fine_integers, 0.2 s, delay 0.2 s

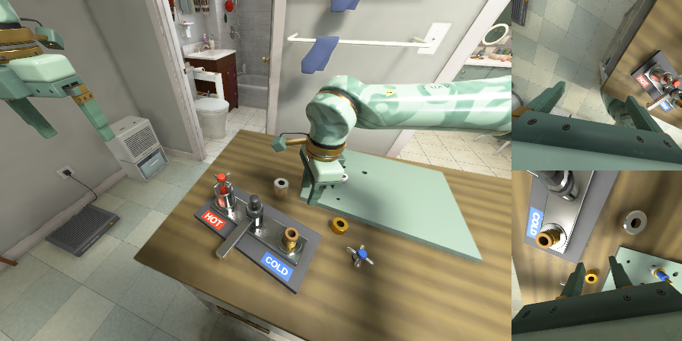R 458 -100 118, 1 -1 -100, 99 15 1, 44. L 436 369 273, 0 0 -100, 0 -100 0, 110. Base. Camera 181 7 441, 73 6 -69, 8 -100 0
45824,-10050,11839,20420,23720,-53,4359,43582,36854,27274,31415,13,-27,11000,0,0,0

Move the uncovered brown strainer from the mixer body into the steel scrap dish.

37719,-6220,10793,22907,21428,-168,4359,43587,36866,27270,31420,6,-6,11000,-11,-2,-2
